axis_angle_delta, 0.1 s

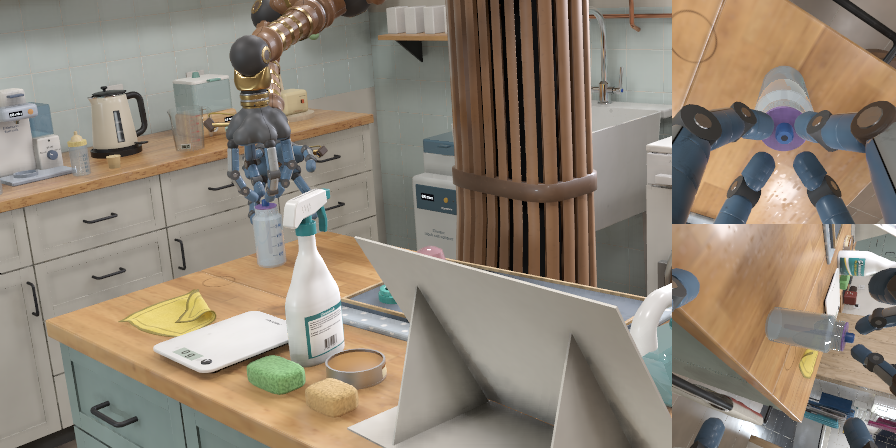R 478 -149 108, 41 81 -42, 77 -5 64, 169, tips 0 -95 179, 95 0 179, 0 94 179, -95 0 179. L 599 -5 159, 0 -1 -100, -13 -99 1, 31, tips 0 26 179, 25 0 179, 0 -25 179, -25 0 179. Camera 1559 1820 632, -51 -82 -26, -83 54 -9

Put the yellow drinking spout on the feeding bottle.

right position: 0.0 0.0 0.0; rotation: -0.98 0.01 -0.18 0.1; gripper: 17.0; thumb: 0.0 0.0 0.0; index: 0.0 0.0 -0.1; middle: 0.0 0.1 -0.1; ring: -0.1 0.0 -0.1
left position: -0.3 1.4 1.2; rotation: -0.50 -0.62 0.61 0.9; gripper: 5.2; thumb: 0.0 1.0 0.0; index: 1.0 0.0 0.0; middle: 0.0 -1.1 0.0; ring: -1.1 0.0 0.0
